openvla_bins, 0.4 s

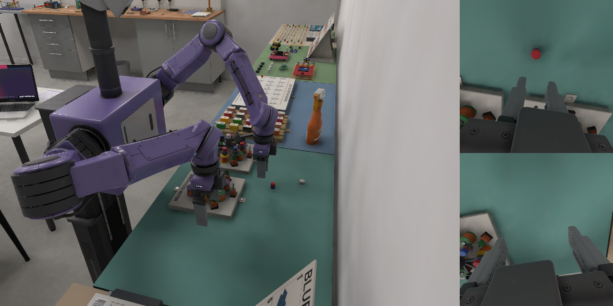R -57 146 875, 2 85 52, -26 51 -82, 94. L 114 63 1146, 3 85 53, -27 51 -81, 32. Base. Camera 732, -1 -85 -53

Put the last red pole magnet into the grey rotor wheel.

128 128 128 128 128 128 255 148 145 137 129 126 131 87 128 128 128
